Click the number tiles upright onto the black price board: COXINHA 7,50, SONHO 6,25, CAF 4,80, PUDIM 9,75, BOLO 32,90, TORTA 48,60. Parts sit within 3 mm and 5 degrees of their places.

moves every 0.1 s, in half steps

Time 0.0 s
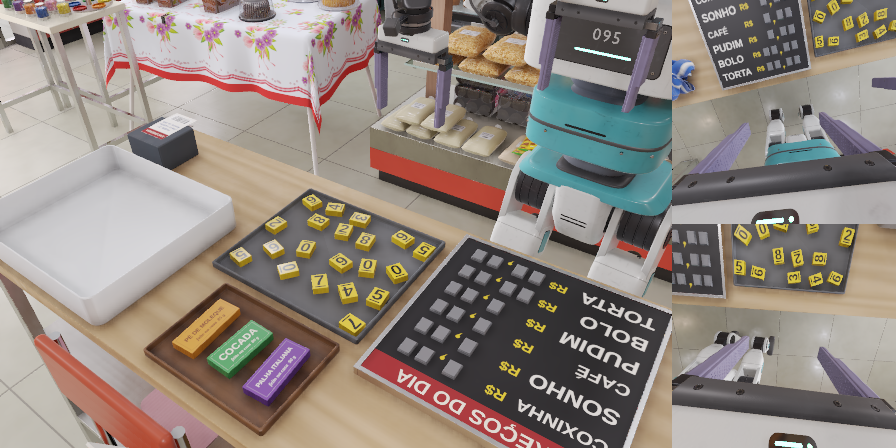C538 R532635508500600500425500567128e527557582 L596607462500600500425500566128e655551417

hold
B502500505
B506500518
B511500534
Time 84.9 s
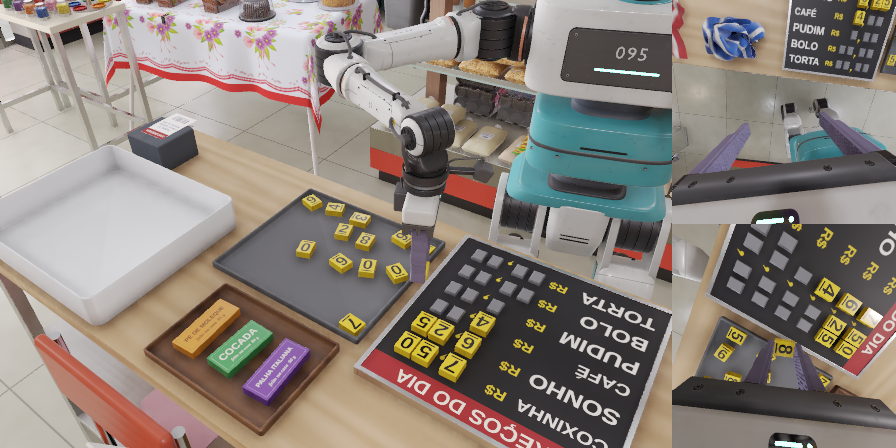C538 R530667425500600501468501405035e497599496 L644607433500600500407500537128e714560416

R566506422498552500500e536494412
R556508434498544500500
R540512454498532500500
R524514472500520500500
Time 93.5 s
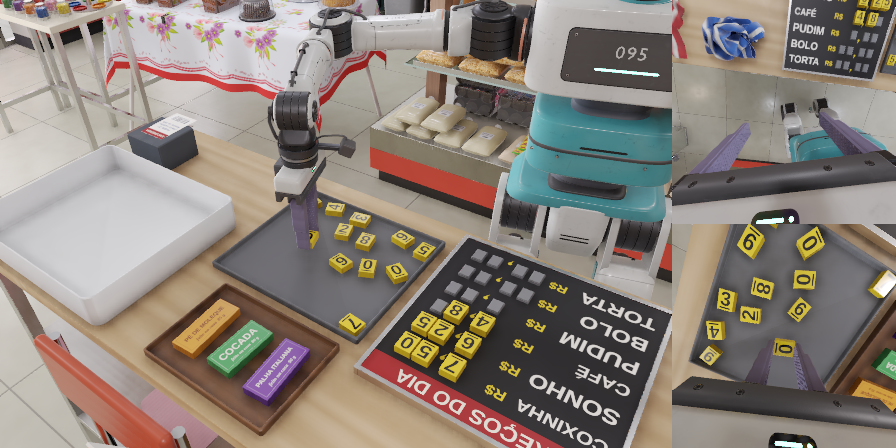C538 R480671457501600500467500406035e494600530 L644607433500600500407500537128e714560416

R571478446500510500500
R588484433500514500500
R599490428500516500500
R605496425500516500500
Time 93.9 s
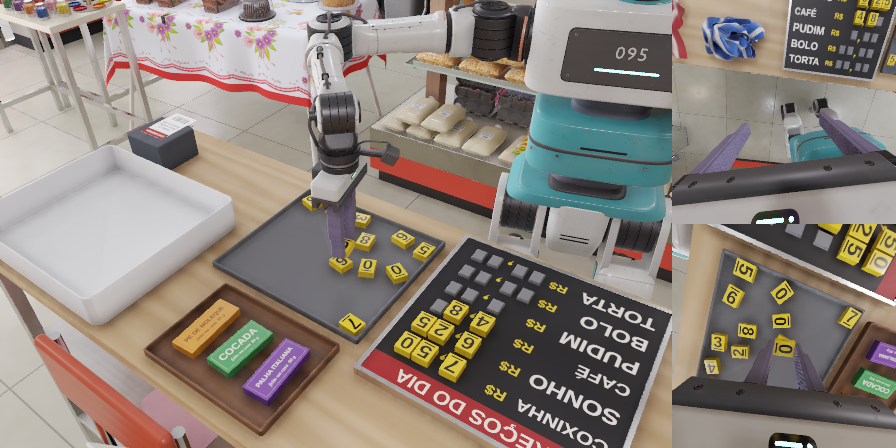C538 R499667443500600500457500410035e493599518 L644607433500600500407500537128e714560416

R604500423500516498500
R603502423500518498500e515496405
R601504426500518498500e523494406
R593506431498514500500
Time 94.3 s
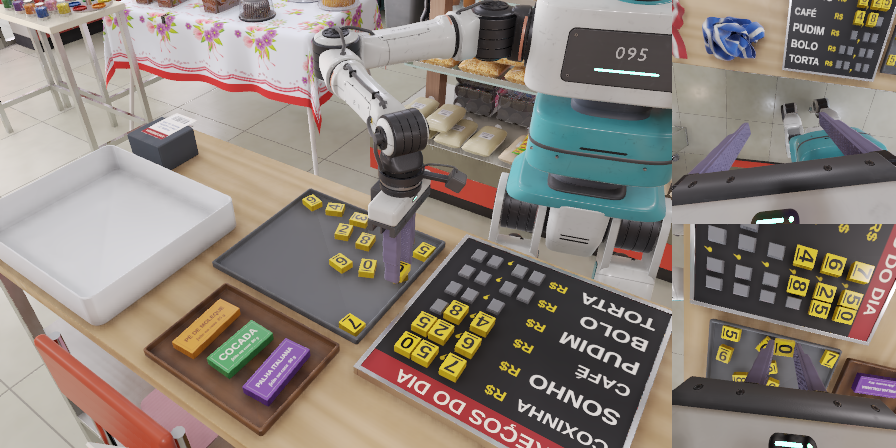C538 R522667426500600501446501416035e497598496 L644607433500600500407500537128e714560416

R581510442498512500500
R555512460500510498500
R531514476500506498500
R514514488
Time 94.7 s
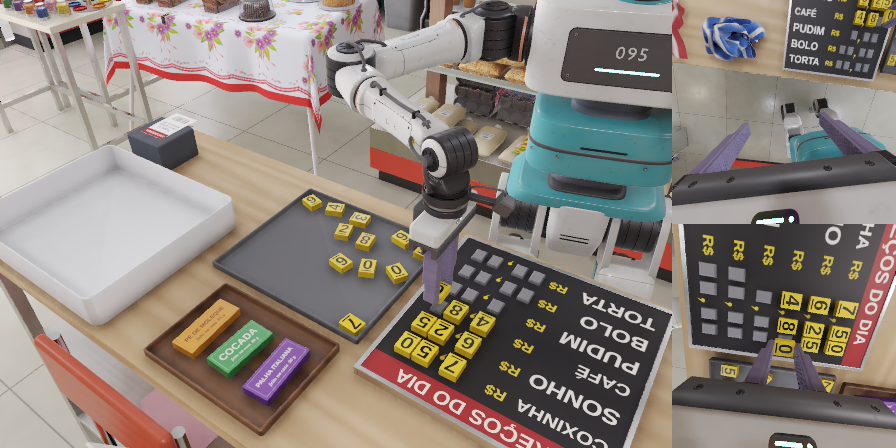C538 R535670416501600501440501420035e502600484 L644607433500600500407500537128e714560416

R504512497
R500508500
hold
hold
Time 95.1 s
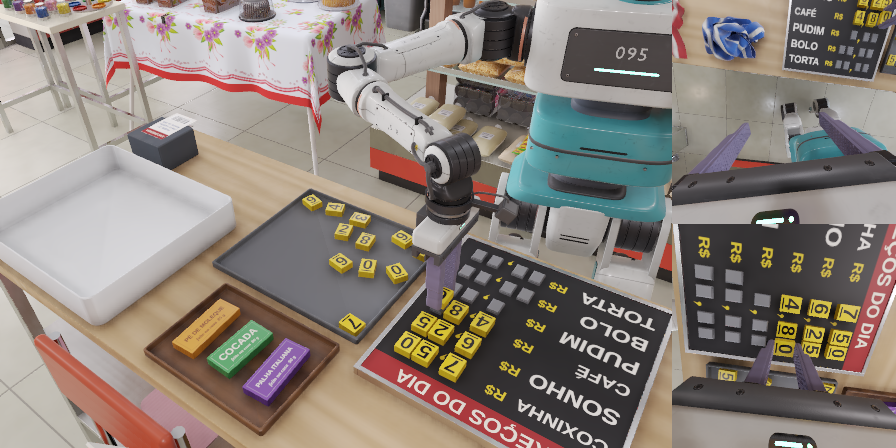C538 R535672416501600500440501420035e503601483 L644607433500600500407500537128e714560416

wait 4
R498506500
R496514501
R498518502
R500518500
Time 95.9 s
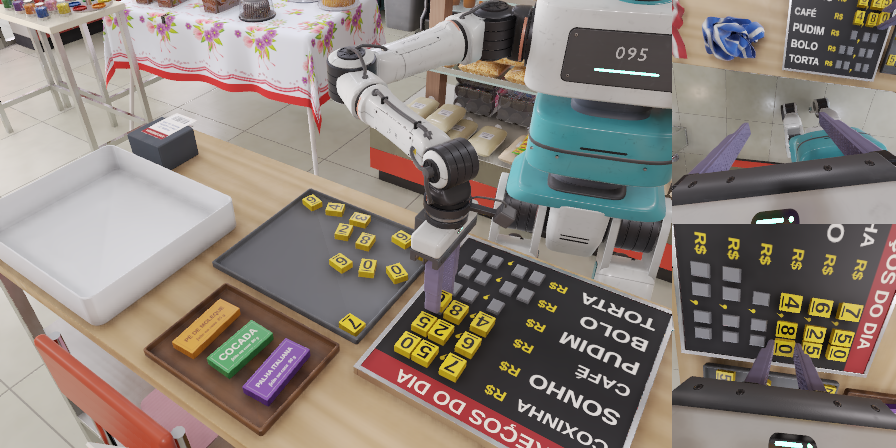C538 R535674416501600500440501420035e503602484 L644607433500600500407500537128e714560416

R500518500
R500518500
R500518500
R500528500
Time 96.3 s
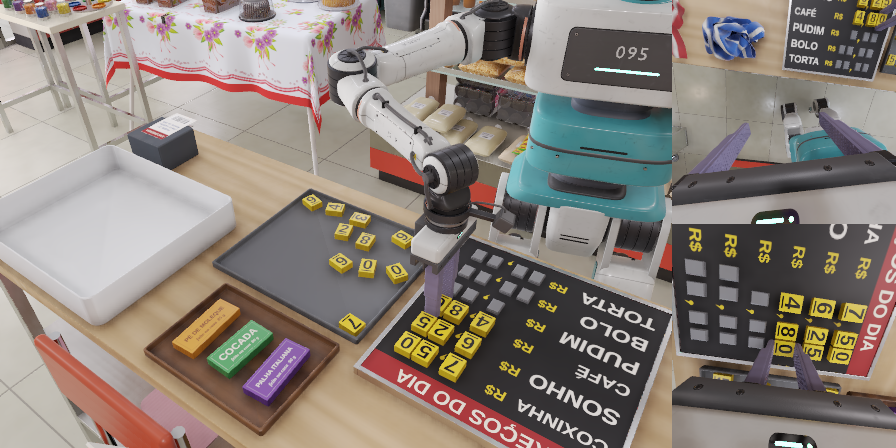C538 R535676416501600500440500420035e503603484 L644607433500600500407500537128e714560416

R500532500500500500500
R500536502
R500536500
R500534500
R500524500
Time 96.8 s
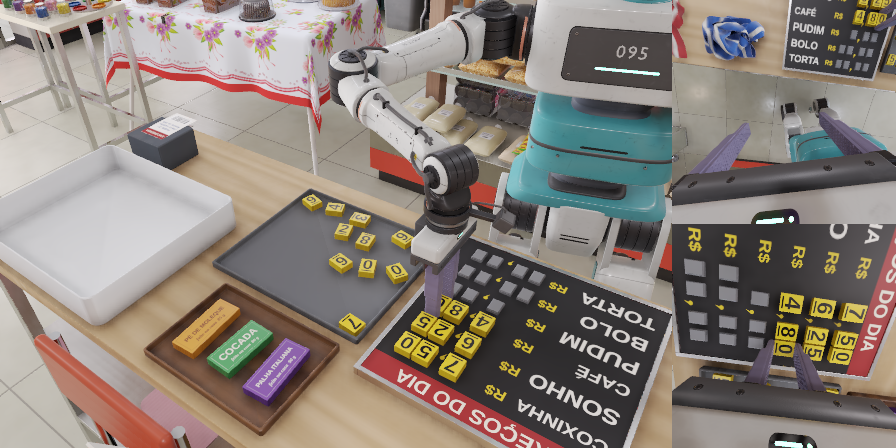C538 R535676416500600500440500420035e503603483 L644607434500600500407500537128e714560416

R500512500
R500504500e498492502
R500498500
R500496500
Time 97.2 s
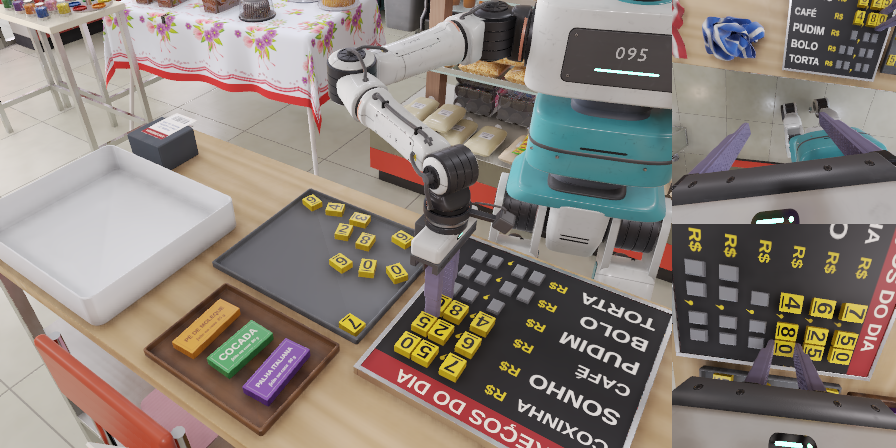C538 R535676416501600500440500420035e503602484 L644607433500600500407500537128e714560416

hold
hold
R500498500500500500510
R500500500500500500506
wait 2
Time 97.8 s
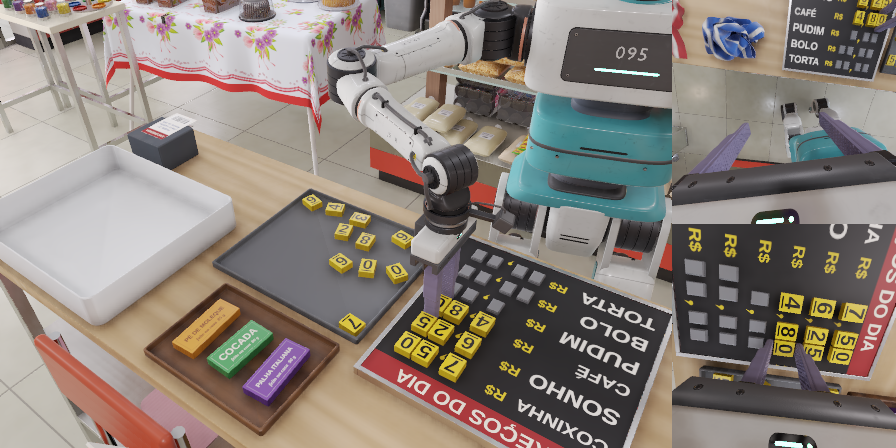C538 R535676416501600500440500420041e503602484 L644607433500600500407500537128e714560416

hold
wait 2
R500492500
R500482500
R500476500
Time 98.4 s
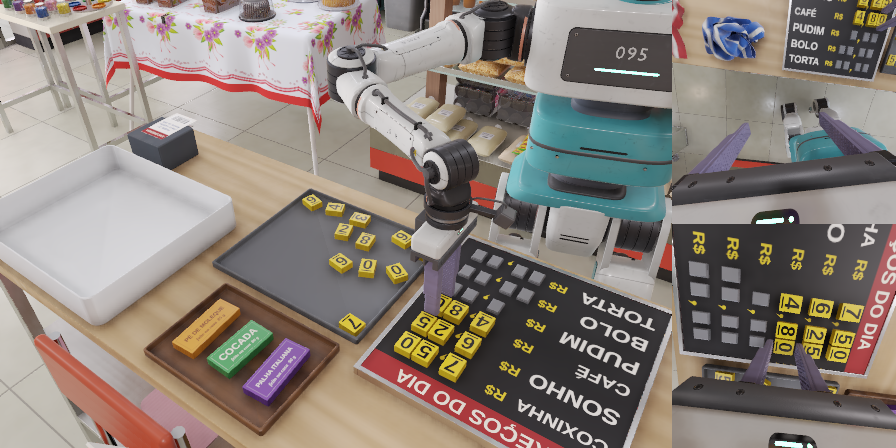C538 R535674416501600500440500420041e503601484 L644607433500600500407500537128e714560416

R498474502500502500492
R491478511
R483484525500502500500
R468488549500504500500
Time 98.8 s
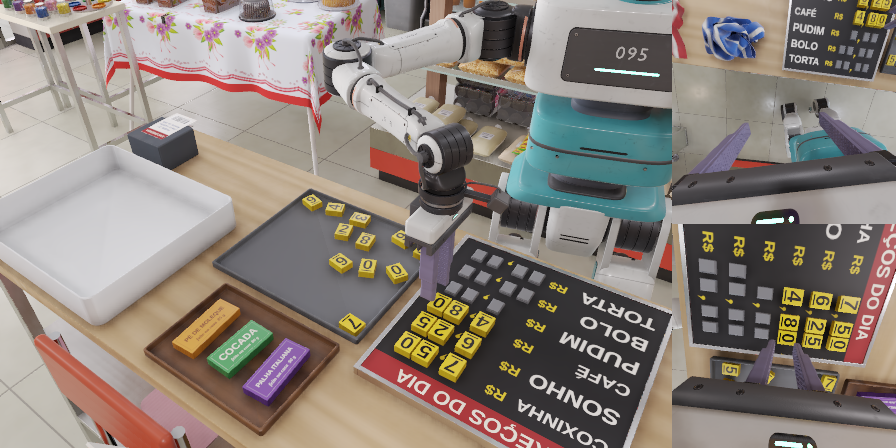C538 R532669420500600499438500421033e501600487 L644607433500600500407500537128e714560416

R451490571500508500500
R440494589502510500500
R433496600502510500500
R430498605502510500500
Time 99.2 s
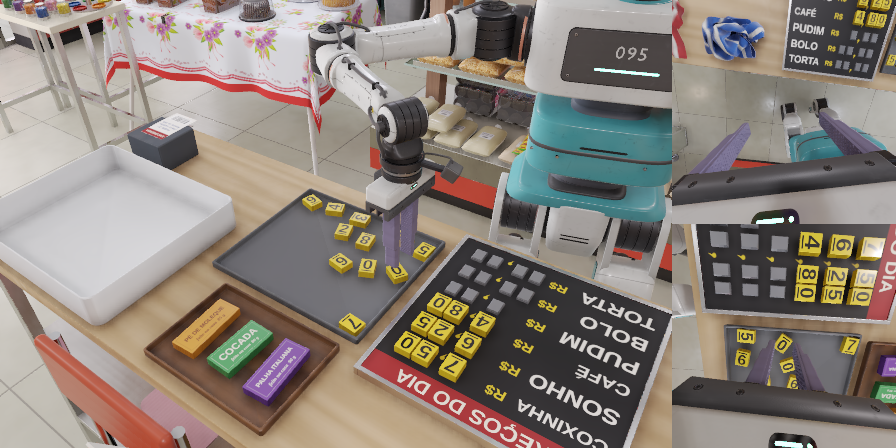C538 R518668440500600499433500426033e494599508 L644607433500600500407500537128e714560416

R430500605502512500500
R429500603502512500500
R429500603500510500500
R430502605500510500500
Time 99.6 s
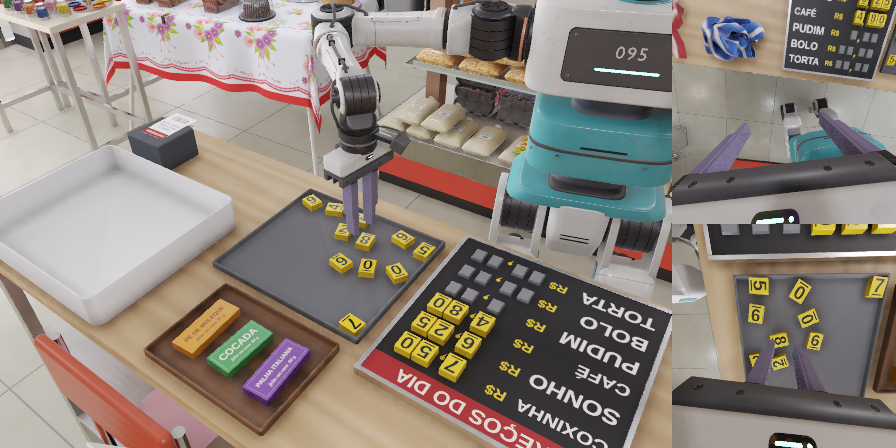C538 R503668463501600499427500432033e495599536 L644607433500600500407500537128e714560416

R430502605502512502500
R429502603502512502500
R431504602502510500500e538500586
R438506593502510500500e538504571
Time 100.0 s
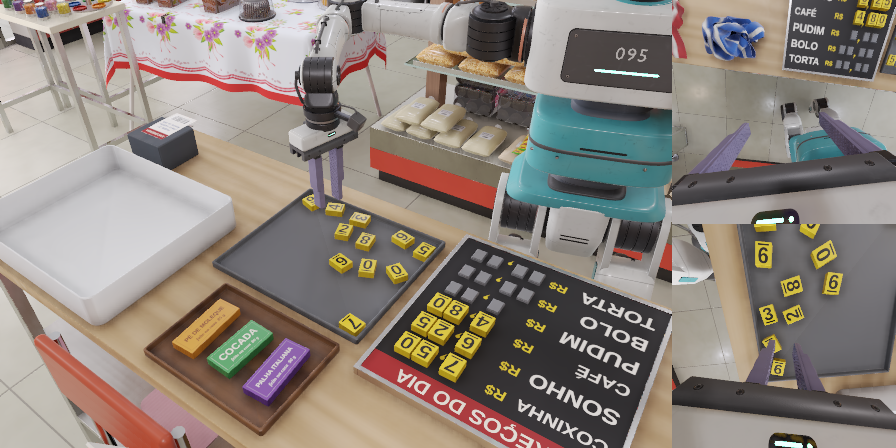C538 R487669486501600499421500438033e503598558 L644607433500600500407500537128e714560416

R448508578502510500500e532502554
R461512556e521498533
R476516534500504502500e511500519
R490516514500502502500
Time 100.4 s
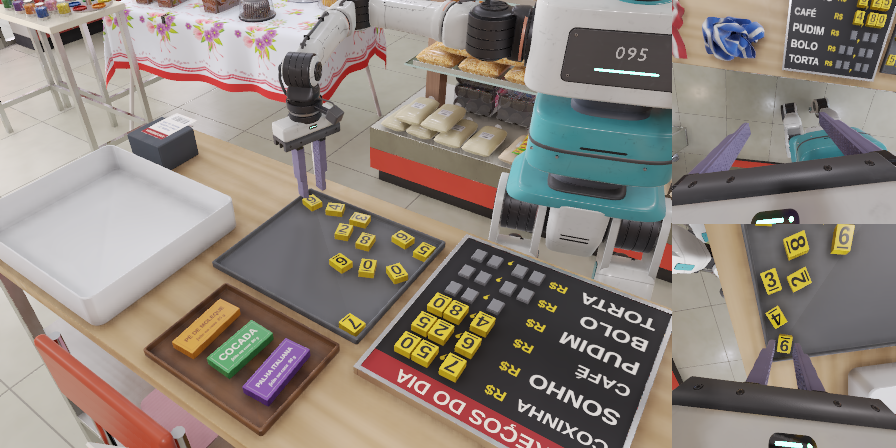C538 R480671497501600499419500442033e508598566 L644607433500600500407500537128e714560416

R496512503
R500508500
R500502500
hold
hold
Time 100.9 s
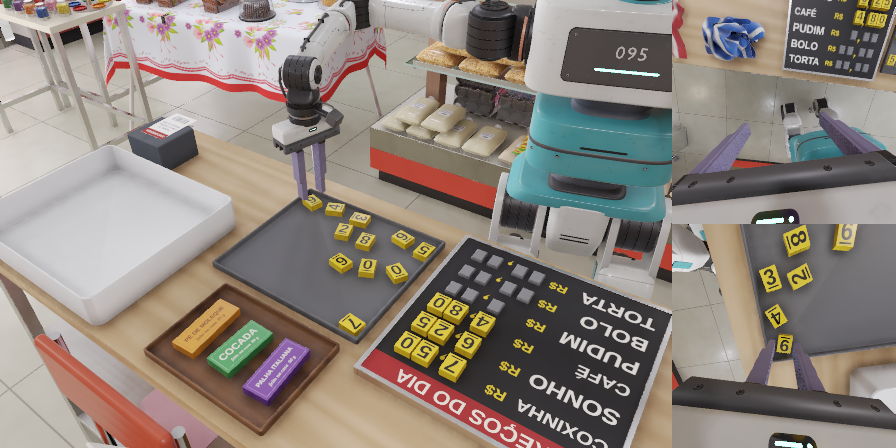C538 R480673497500600500419500442033e509598566 L644607433500600500407500537128e714560416

hold
R500508500
R498518500
R498524500
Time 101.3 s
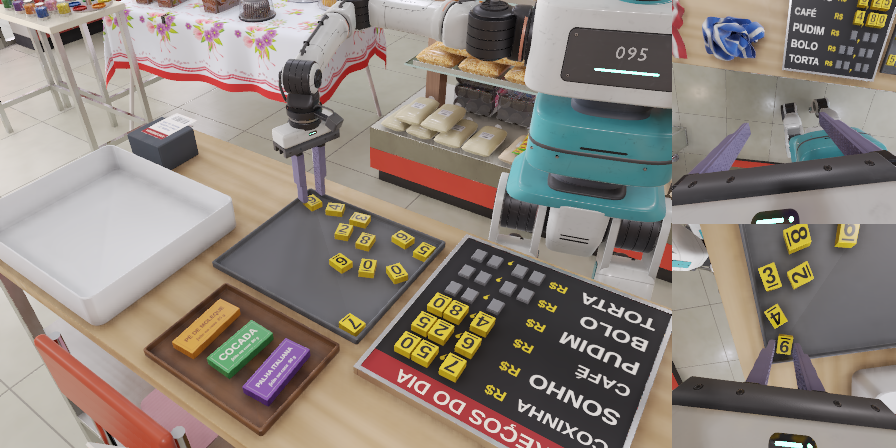C538 R480675497500600500419500442033e508598566 L644607433500600500407500537128e714560416

R498524498
R500520500
R500512500
R500504500
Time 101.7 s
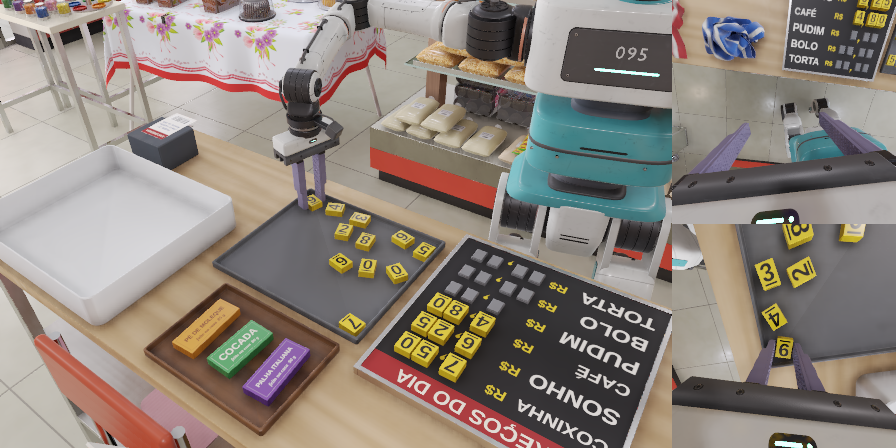C538 R479679497500600500419500442033e508597565 L644607433500600500407500537128e714560416

R500502500
R500500500500500500484
R500500500
hold
hold
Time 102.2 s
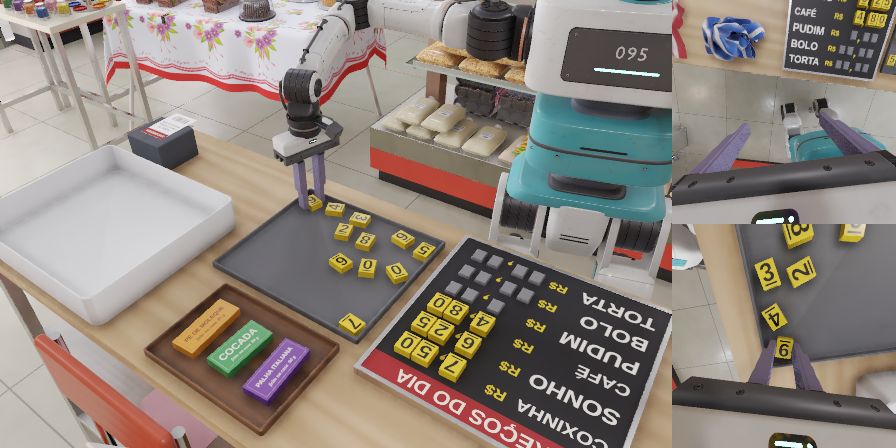C538 R479679497500600500419500442027e508597565 L644607433500600500407500537128e714560416

hold
hold
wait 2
R500492500
R500482500
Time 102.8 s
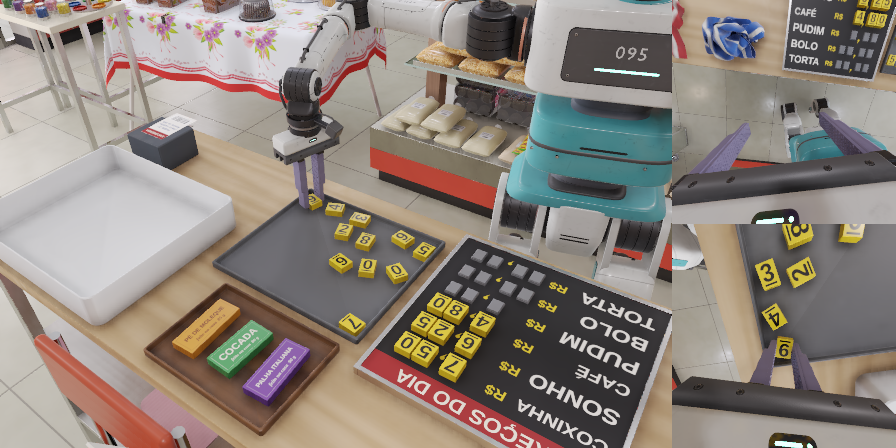C538 R479678497500600500419500442027e508597565 L644607433500600500407500537128e714560416

R500474500
R502472498500498500500
R511472490500492500500
R521472479500486500500
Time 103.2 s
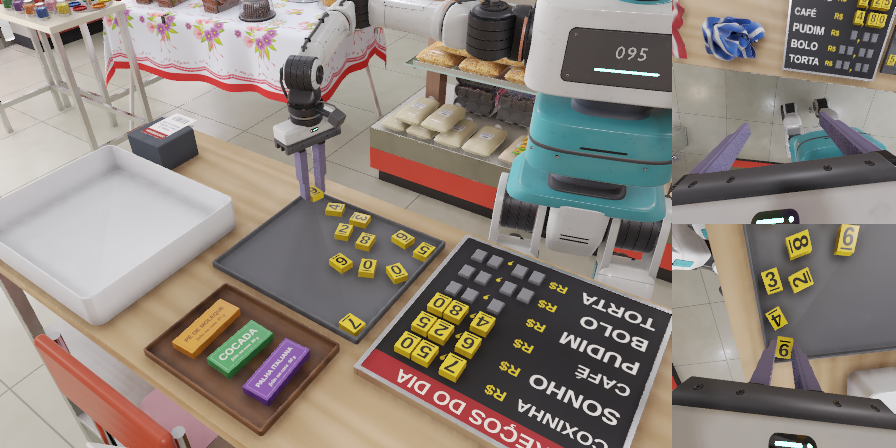C538 R481671496500600500421500439027e508597566 L644607433500600500407500537128e714560416

R540474456500472500500
R560478435502460500500
R576484421502450500500
R585490412500442498500
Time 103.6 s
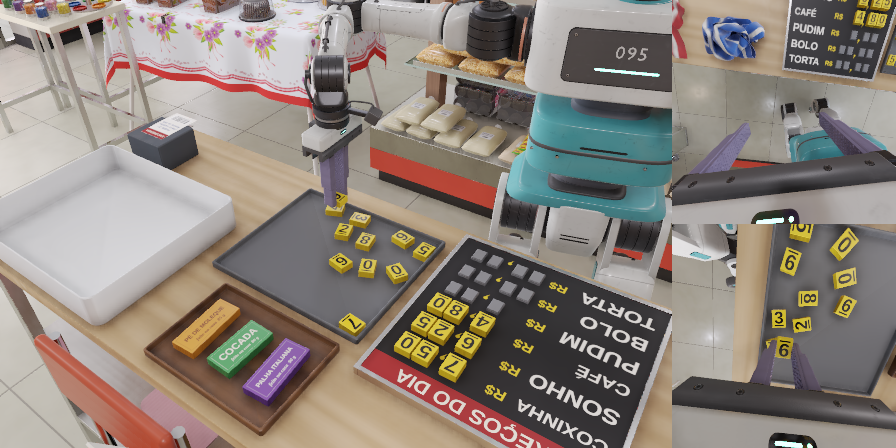C538 R495667481500600501446500416027e503597557 L644607433500600500407500537128e714560416

R588496409500440498500
R588500407500440498500
R590500407498440498500
R588500407498440498500e478500386
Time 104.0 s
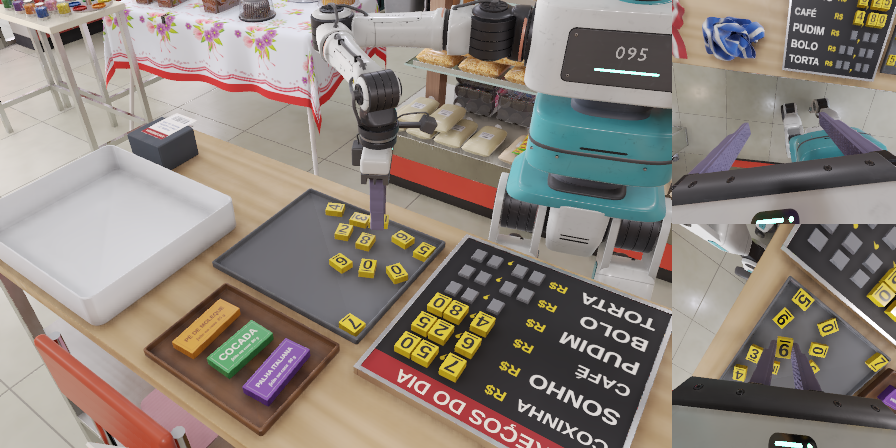C538 R515667460500600501490501401027e495599535 L644607433500600500407500537128e714560416

R588500407498440500500e487496377
R588500407498440500500e499496373
R588500409500440498500e513502373
R588500407500440498500e525500371
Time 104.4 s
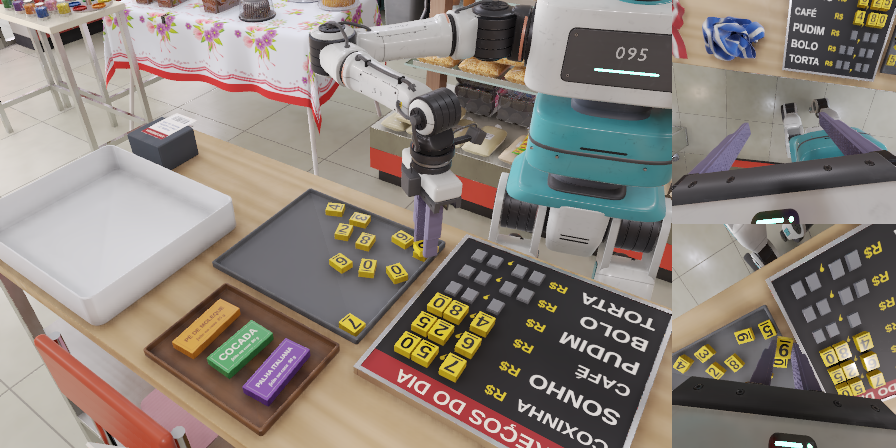C538 R535667439500600501536501407027e495598506 L644607433500600500407500537128e714560416

R590502407498440498500e536500378
R588502409498442498500
R580506418498448500500
R567510430498454500500
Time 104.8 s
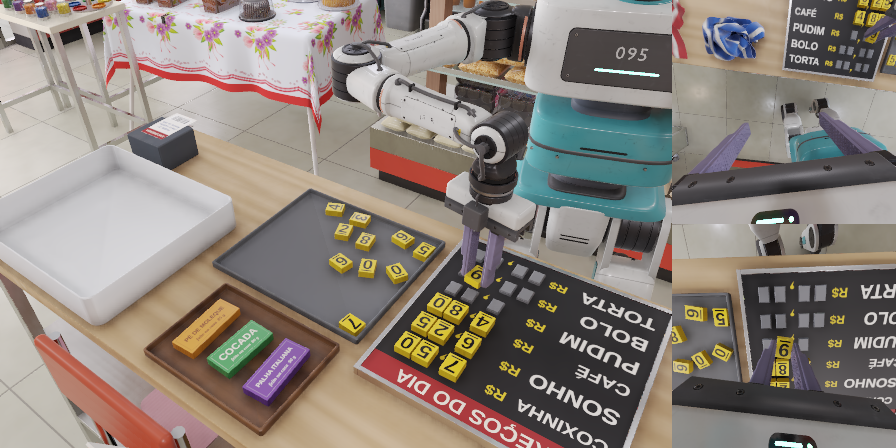C538 R553668420499600501571501430027e505599480 L644607433500600500407500537128e714560416

R546512449498468498500
R528514468498482498500
R512516486498492498500
R502514498
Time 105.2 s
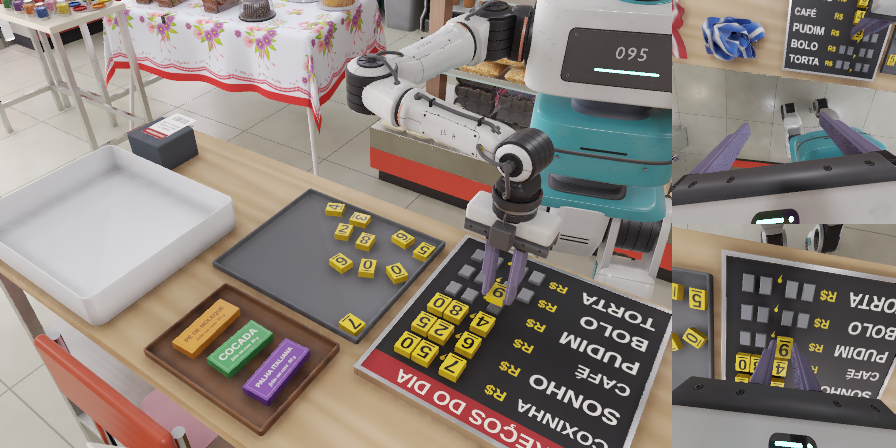C538 R559671414500600500580500440027e511601472 L644607433500600500407500537128e714560416

R498508500
R500502500500500500500
hold
hold
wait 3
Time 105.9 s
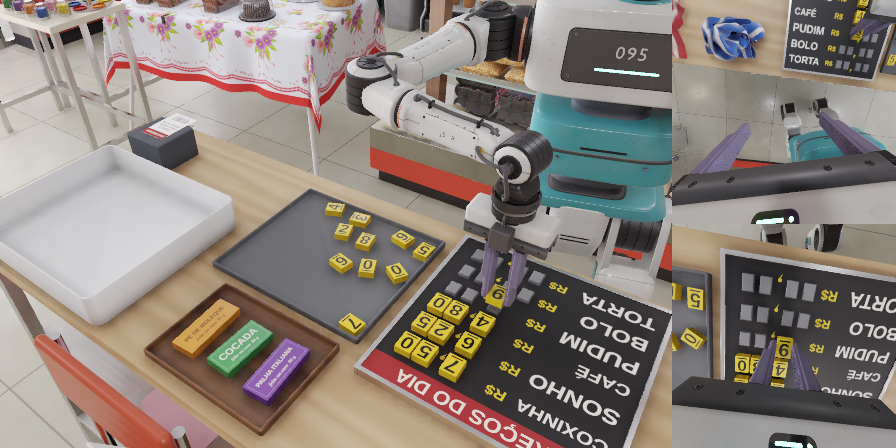C538 R559672414500600500580500440027e510601472 L644607433500600500407500537128e714560416

R498508498
R496516499
R498518498
R500516500
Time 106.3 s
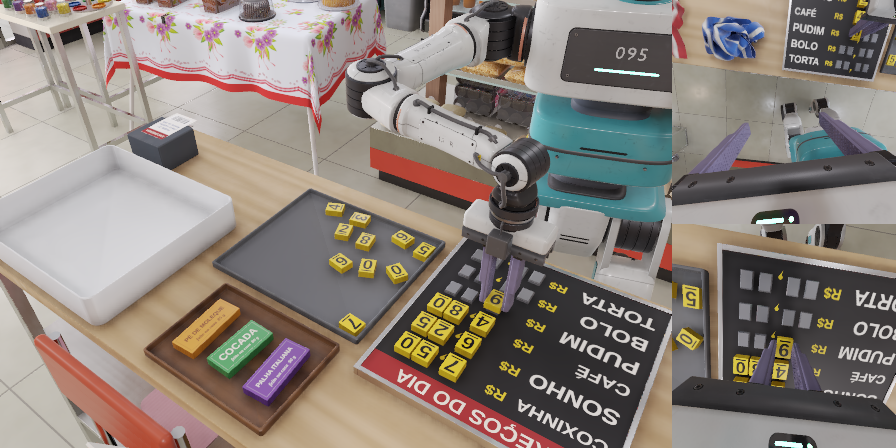C538 R558675414500600500580500440027e510603472 L644607433500600500407500537128e714560416

R500516500
R500518500
R500520500e502500498
R500526500e502502498
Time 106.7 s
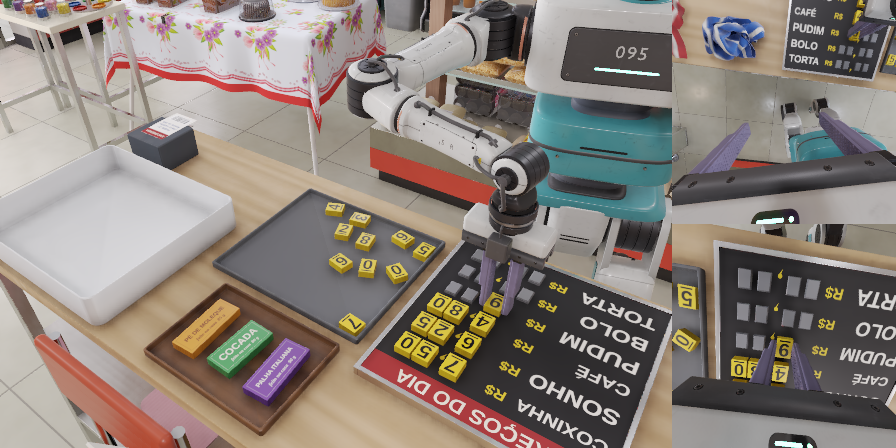C538 R558676414500600500580500440027e511603472 L644607434500600500407500537128e714560416

R500532500e502514500
R500536502e502518500
R500538502
R498536502
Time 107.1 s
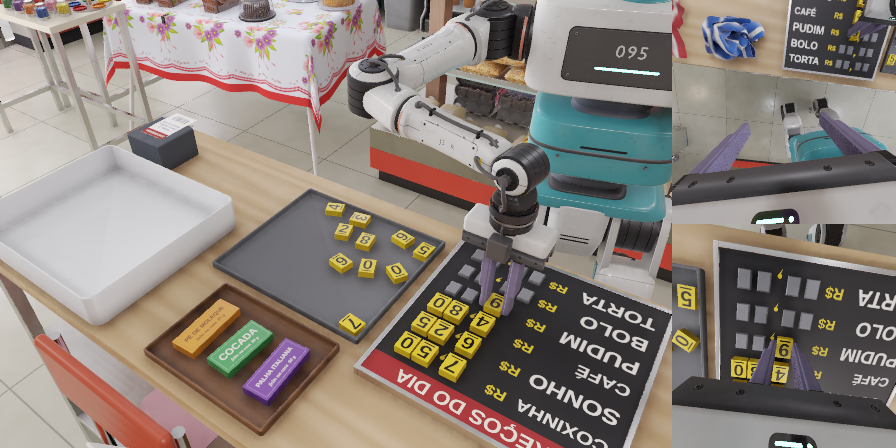C538 R558676414500600500580500440027e511603472 L644607434500600500407500537128e714560416

R498524500
R500512500
R500504500
R500498500
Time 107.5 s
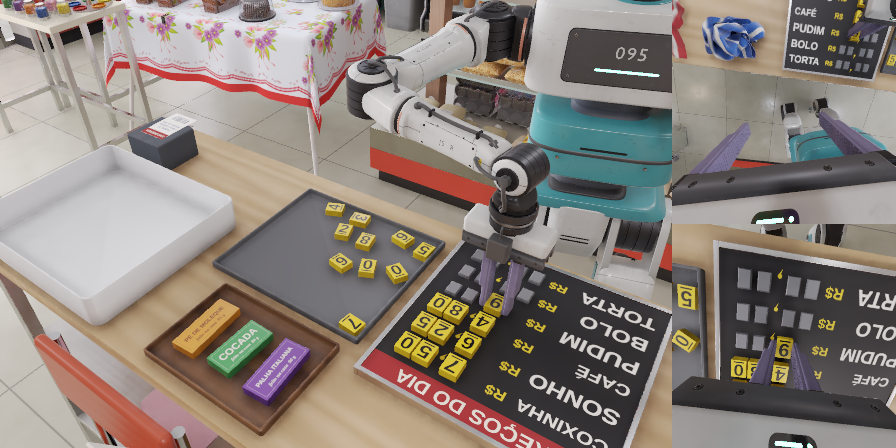C538 R558676414500600500580500440027e511603472 L644607433500600500407500537128e714560416

R500496500
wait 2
R500498500500500500510
R500500500500500500506
hold
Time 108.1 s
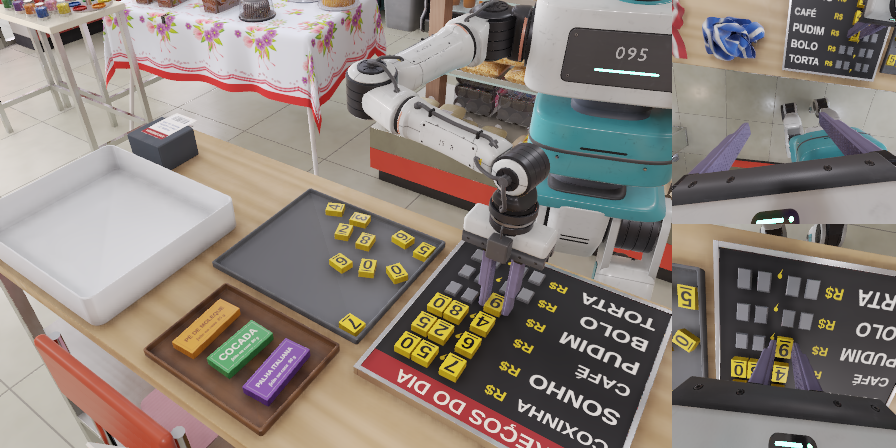C538 R558676414500600500580500440037e511603472 L644607433500600500407500537128e714560416

hold
hold
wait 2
R500492500
R500482500
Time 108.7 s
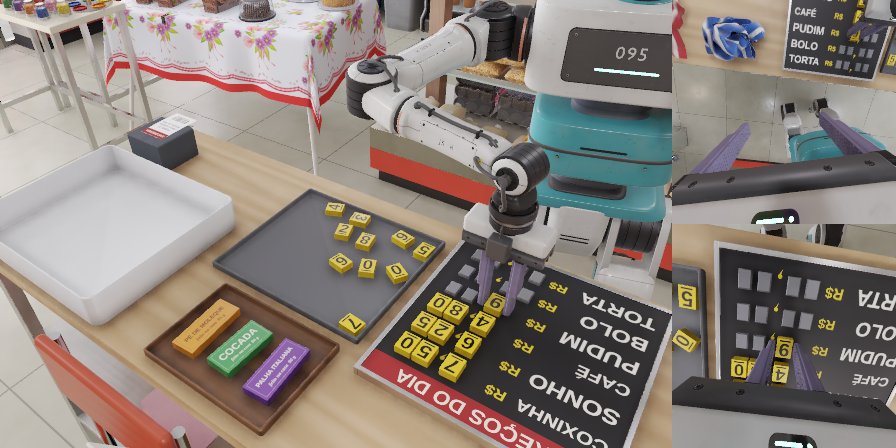C538 R558676414500600500580500440033e511603472 L644607433500600500407500537128e714560416

R500474500
R498474500500502500511
R488478500
R473484498
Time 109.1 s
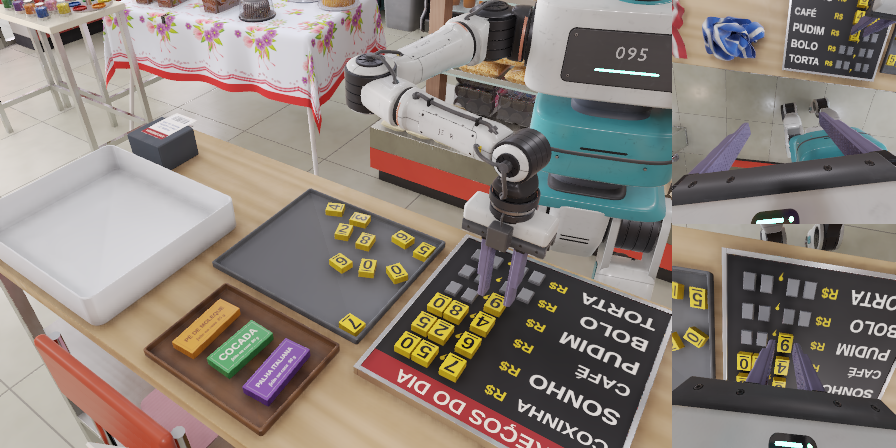C538 R557670414500600500579500439033e510601472 L644607433500600500407500537128e714560416

R451488495500502500500
R426490492500504500500
R408494490500506500500
R396496490500506500500e478494533
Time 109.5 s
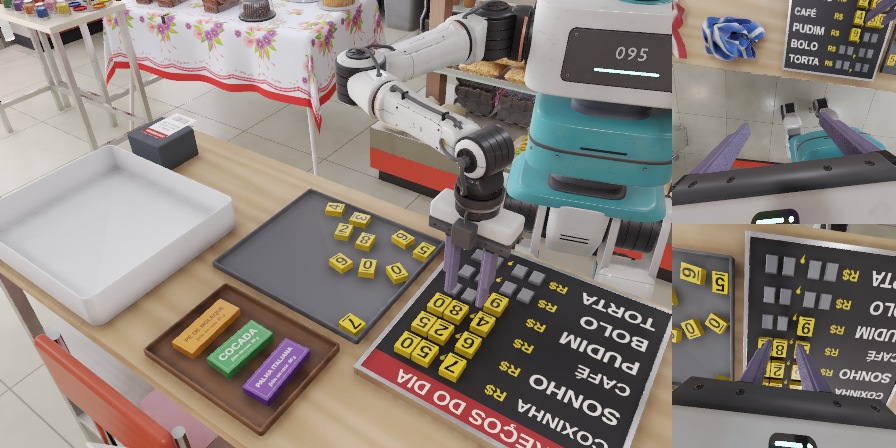C538 R542668412500600500577500437044e506600478 L644607433500600500407500537128e714560416

R392500491500506500500e482492529
R392500491500506500500e487496522
R394502490500506502500e492498513
R395504488500506502500
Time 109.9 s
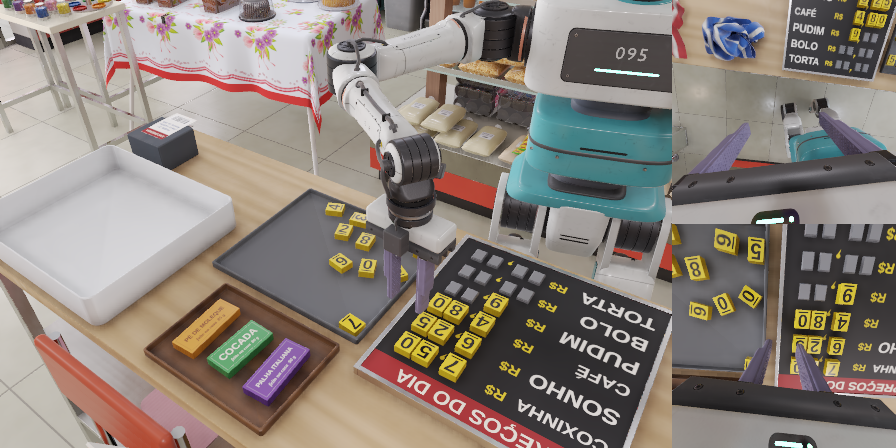C538 R518668410501600501574500433044e503599484 L644607433500600500407500537128e714560416

R404506489
R418510493498504502500
R443514494498504502500
R465514497
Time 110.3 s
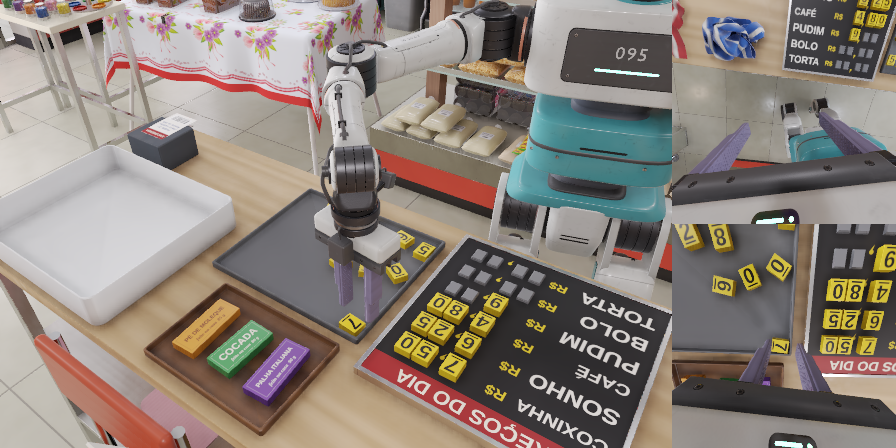C538 R500670409500600500572500431044e503600483 L644607433500600500407500537128e714560416

R486514498
R496512499
R500508498
hold
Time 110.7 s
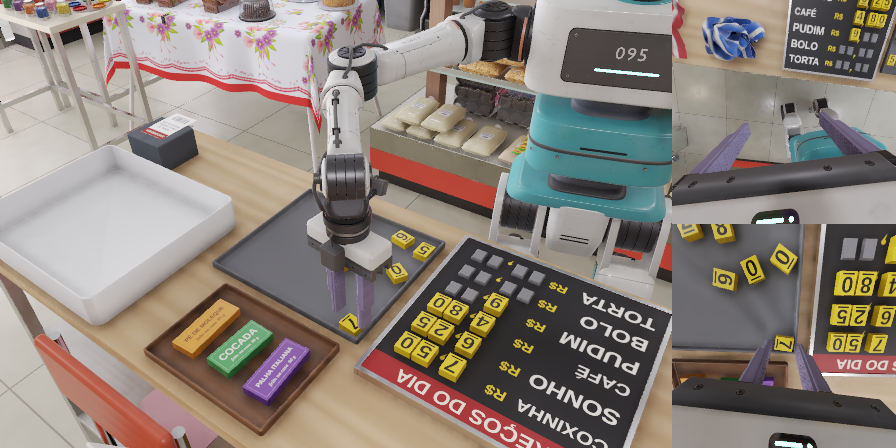C538 R498672408500600500572500431044e503601483 L644607433500600500407500537128e714560416

hold
hold
hold
R500508500
R500516500
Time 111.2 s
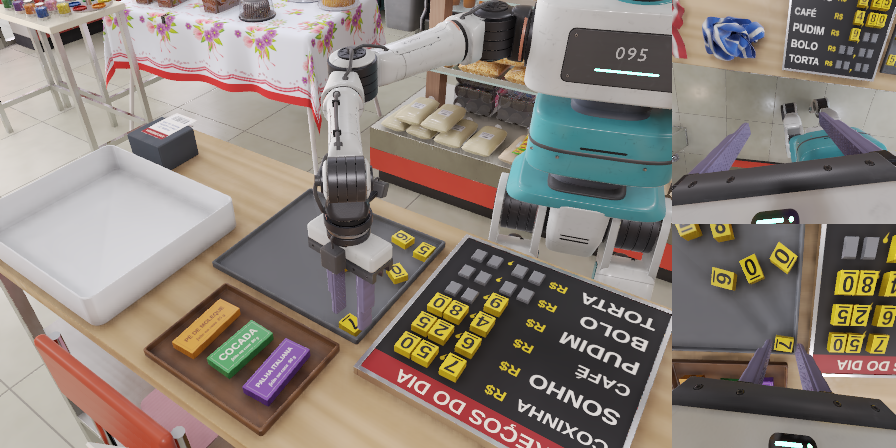C538 R498674408500600500572500431044e503602483 L644607433500600500407500537128e714560416

R500518500
R500516500
R500512500
R500508500
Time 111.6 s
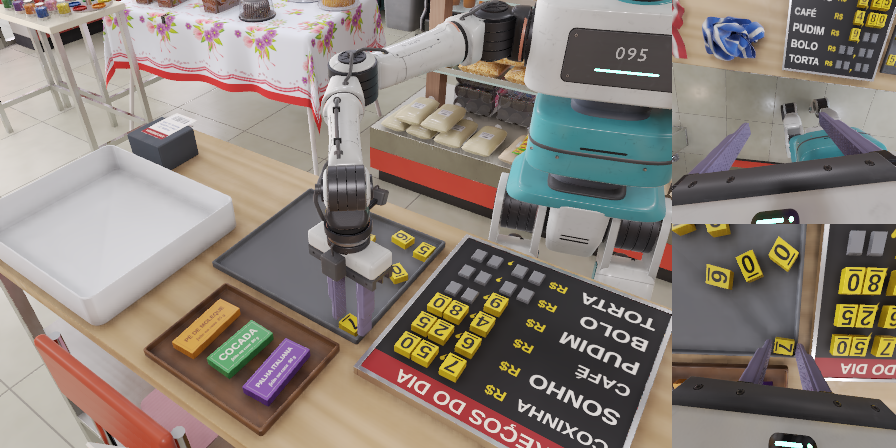C538 R498677408500600500572500431044e503603483 L644607433500600500407500537128e714560416

hold
hold
R500500500500500500481
hold
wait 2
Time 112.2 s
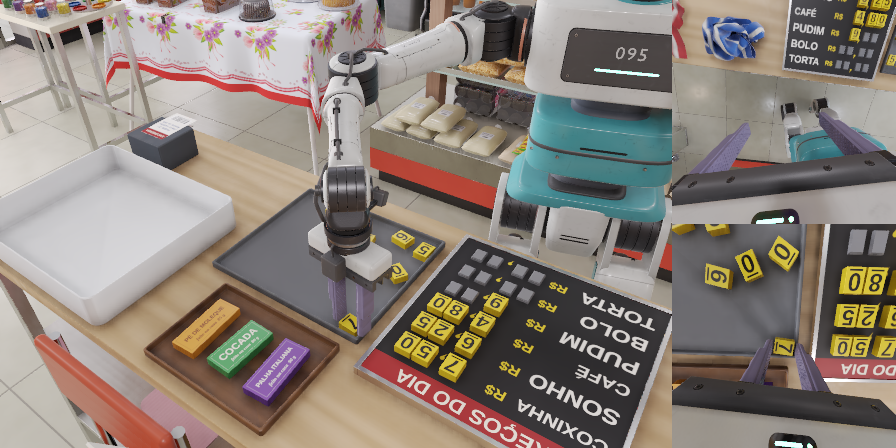C538 R498677408500600500572500431035e503603483 L644607433500600500407500537128e714560416

hold
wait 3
R500492500
R500482500
R500474500
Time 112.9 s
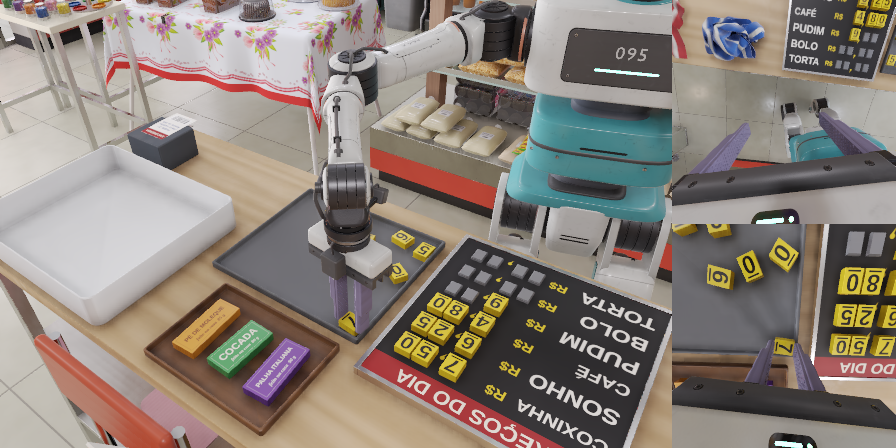C538 R498675408500600500572500431035e503603483 L644607433500600500407500537128e714560416

R502472500500502500500
R510472503500508500500
R523472507500518500500e495482507
R542472510500534500500e495484507
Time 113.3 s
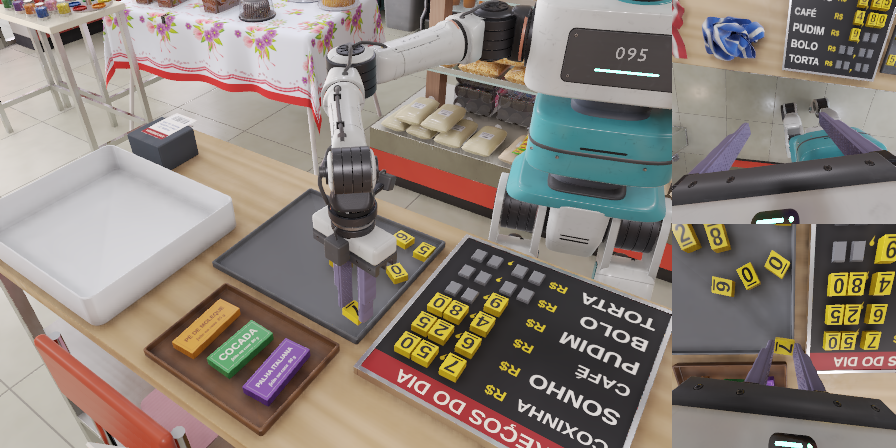C538 R501669409500600500567500426035e502600484 L644607433500600500407500537128e714560416

R561476516502550498500e493488511
R577484520502564498500e495492511
R588490522502572500500e497496508
R592496526500576500500e498498502
